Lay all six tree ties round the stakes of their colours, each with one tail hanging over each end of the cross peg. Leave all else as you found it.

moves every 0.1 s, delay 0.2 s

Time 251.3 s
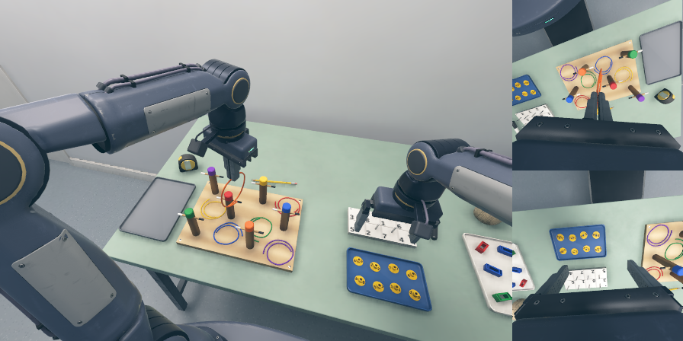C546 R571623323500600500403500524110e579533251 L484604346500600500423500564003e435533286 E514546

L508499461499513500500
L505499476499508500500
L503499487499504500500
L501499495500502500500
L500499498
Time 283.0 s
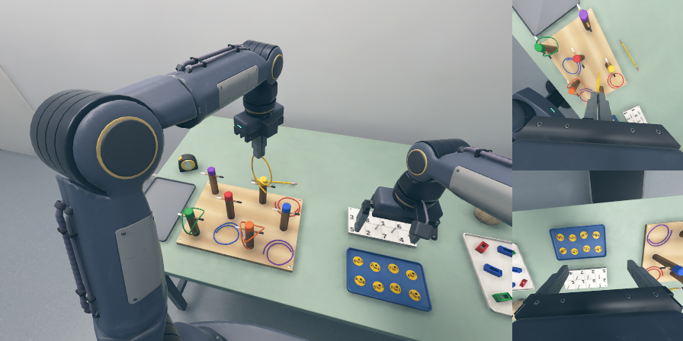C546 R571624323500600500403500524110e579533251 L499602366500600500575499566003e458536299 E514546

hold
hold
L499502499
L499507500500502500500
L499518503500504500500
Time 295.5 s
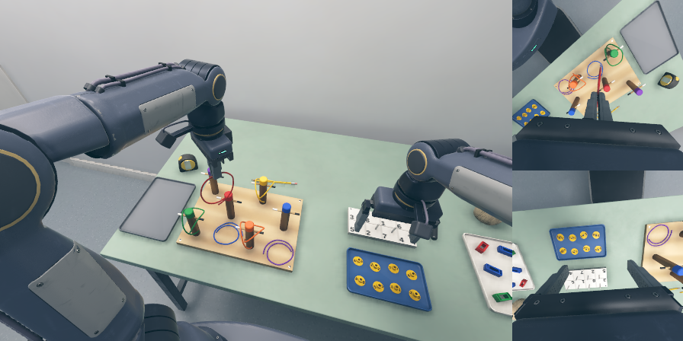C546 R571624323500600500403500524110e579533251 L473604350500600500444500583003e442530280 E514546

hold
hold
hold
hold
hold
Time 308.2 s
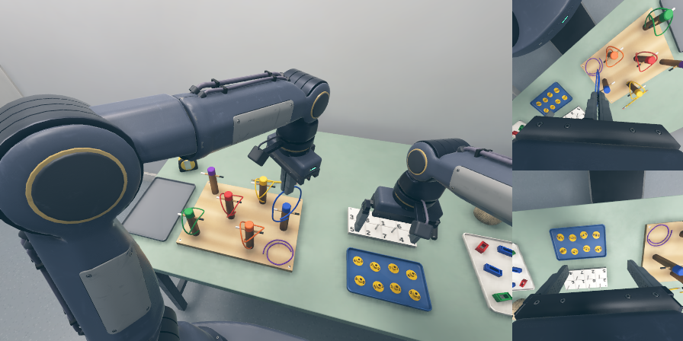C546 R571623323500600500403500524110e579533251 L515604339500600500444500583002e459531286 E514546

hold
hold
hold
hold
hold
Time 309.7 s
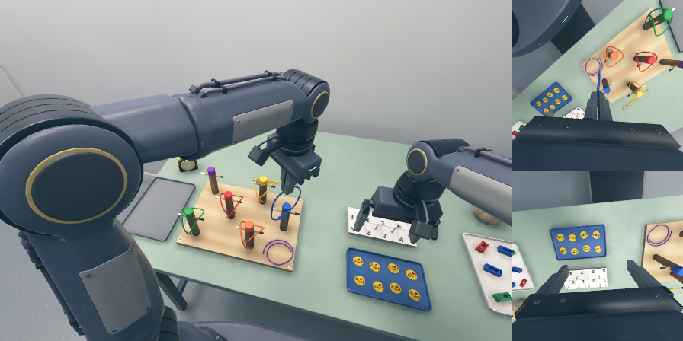C546 R571623323500600500403500524110e579533251 L515604339500600500444500583002e459531286 E514546

hold
L500502500
L500506500
L500516501501499500500
L500527503
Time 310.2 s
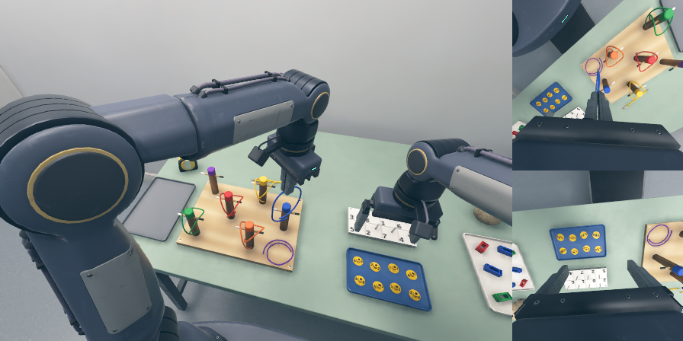C546 R571623323500600500403500524110e579533251 L515605339500600500444500583002e459531286 E514546

L500536504500499500500
L500541505500499499500
L500542505500499499500
L500539506500499500500
L499532511
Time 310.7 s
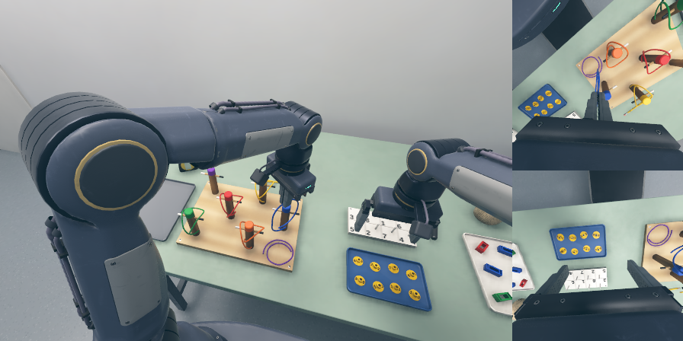C546 R571623323500600500403500524110e579533251 L515622341500600500443500582002e463533290 E514546

L499524517
L500514522
L501508524
L504505524
L507505523
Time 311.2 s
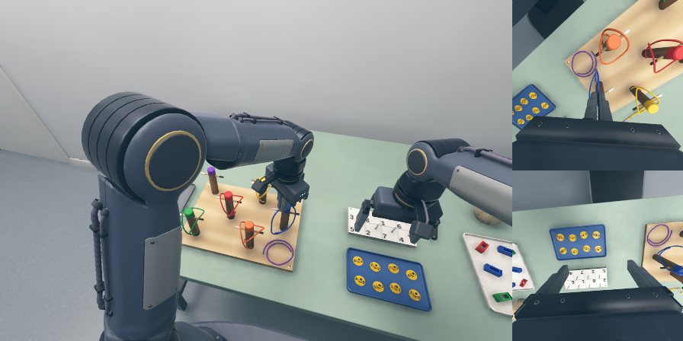C546 R571623323500600500403500524110e579533251 L515635350500600500442500582002e470537298 E514546

L510505522
L511506520501502500500
L509509517501510500500
L506511513500519499500
L503513510500526499500e503510514
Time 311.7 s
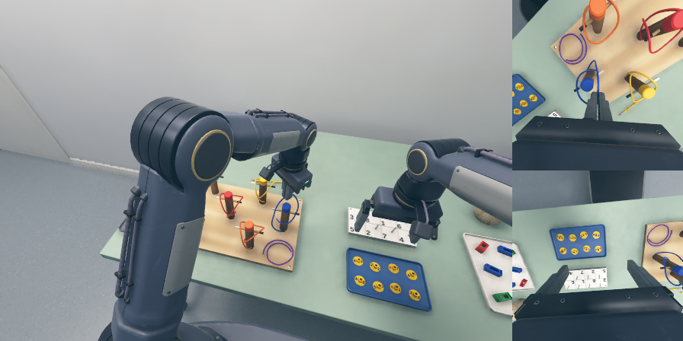C546 R571623323500600500403500524110e579533251 L520638361499600500444499583002e476543306 E514546

L500513507500529500500
L498514504501528500500
L497514501500523500500
L497512499500516500500
L499507499500509500500
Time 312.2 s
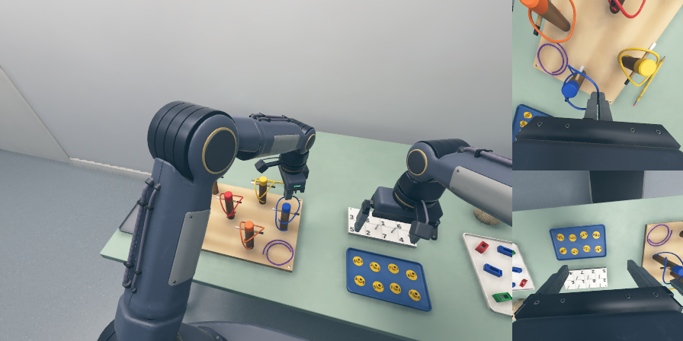C546 R571624323500600500403500524110e579533251 L521646366500600500487500599002e477548313 E514546

L499503499
L499500499500501500500
hold
hold
hold
hold
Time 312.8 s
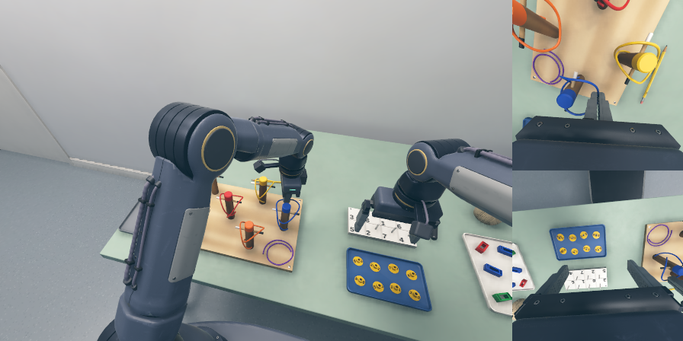C546 R571624323500600500403500524110e579533251 L520648366500600500499500600002e476549315 E514546

L499500499500500500512
hold
hold
L500499499
hold
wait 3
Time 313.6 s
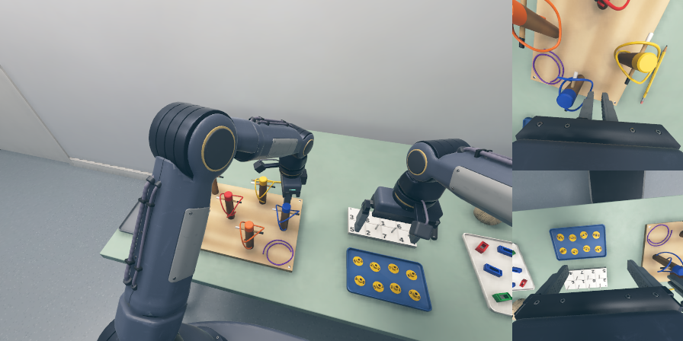C546 R571624323500600500403500524110e579533251 L520648366500600500499500600014e476549315 E514546

hold
hold
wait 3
L499497499
L499492499
L499480500
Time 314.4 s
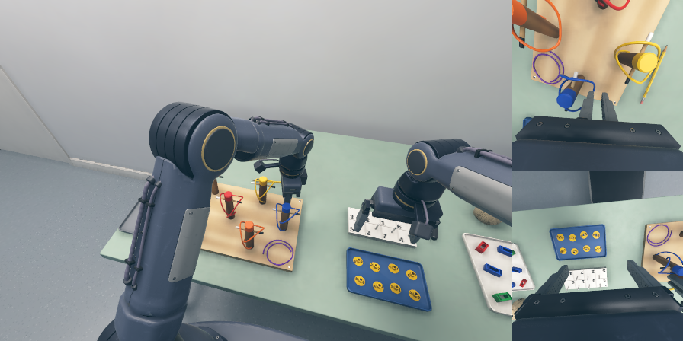C546 R571624323500600500403500524110e579533251 L520648366500600500499500600014e476549315 E514546

L499470498500500500505
L499467492501498499500
L499470484500495500500
L498480470500490500500
L498491458500486500500
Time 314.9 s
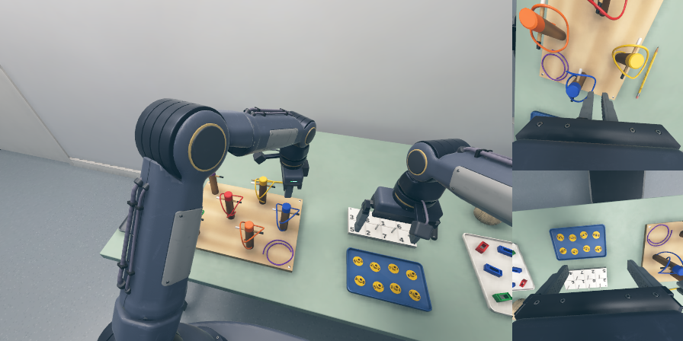C546 R571624323500600500403500524110e579533251 L520638364500600500498500600014e473545311 E514546

L497498449500484500500
L497499446500483500500
L497499446500483500500
L497501448500483500500
L497509459499487500500
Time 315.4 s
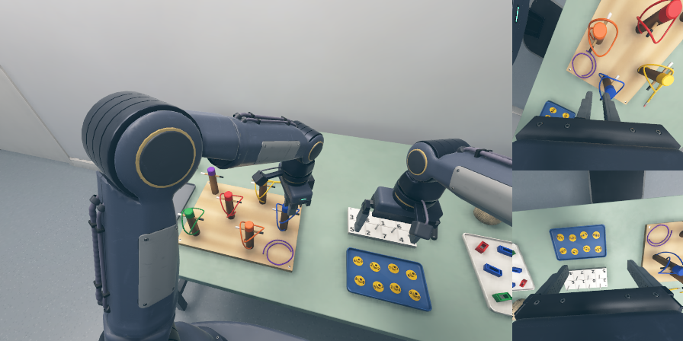C546 R571624323500600500403500524110e579533251 L520633343500600501474499597019e468536297 E514546

L498519470499491500500
L499532485499495500500e517503501
L499542494
L499547498
L499547499
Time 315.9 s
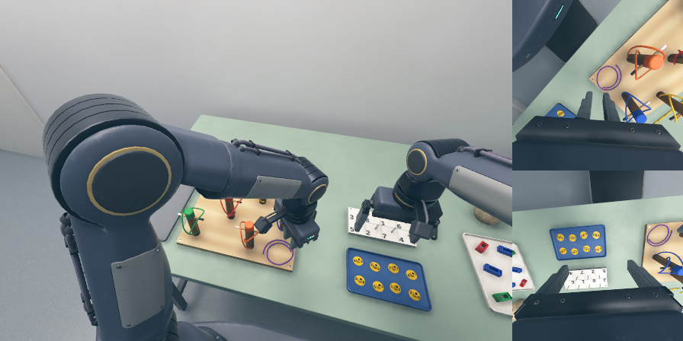C546 R571624323500600500403500524110e579533252 L519641325500600500455500589019e468533290 E514546

L499541499
L499534499
L499527499
L499520499
L500511500
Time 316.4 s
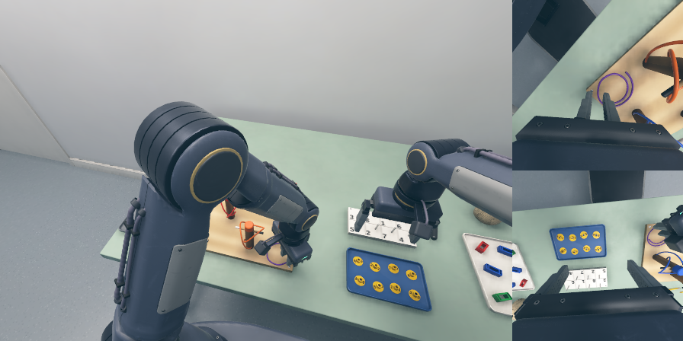C546 R571624323500600500403500524110e579533251 L519663325500600500454500589019e482540298 E514546

L500506500
hold
L499500499
hold
hold
hold
